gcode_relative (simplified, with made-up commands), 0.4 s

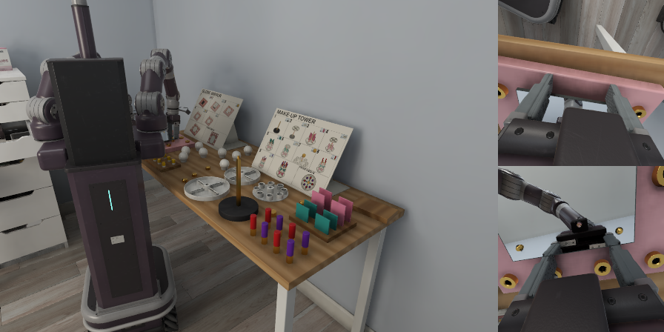R 466 -319 41, -2 8 -100, 96 27 0, 81. L 403 -100 44, 1 -8 -100, 96 26 -1, 81. Base. Camera -1315 -117 600, 86 -33 -40, -35 -94 1

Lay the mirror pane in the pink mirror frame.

T1 G91 G1 X1.2 Y-4.7 Z13.8 A0.0 B0.0 C0.0 S80.0
T2 G91 G1 X-1.5 Y6.8 Z14.7 A0.0 B0.0 C0.0 S80.0
